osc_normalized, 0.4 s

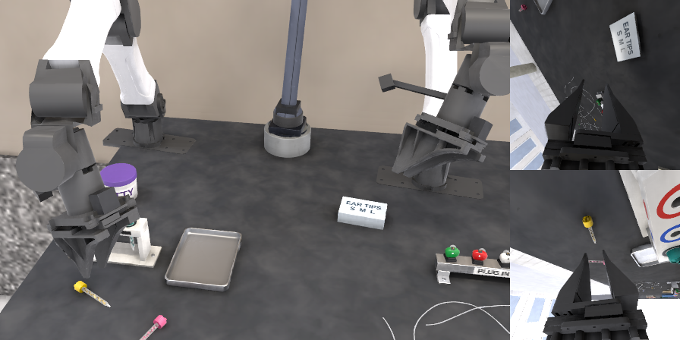R 511 -170 60, 22 34 -91, -94 31 -11, 26. L 241 243 133, 45 -28 -85, -69 49 -53, 36. Camera 1012 219 599, -81 -23 -54, -28 96 0

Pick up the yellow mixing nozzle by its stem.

[0.051, 0.012, -0.203, -0.028, 0.011, 0.020, 0.30, 0.000, 0.000, 0.000, 0.000, 0.000, 0.000, 0.04]
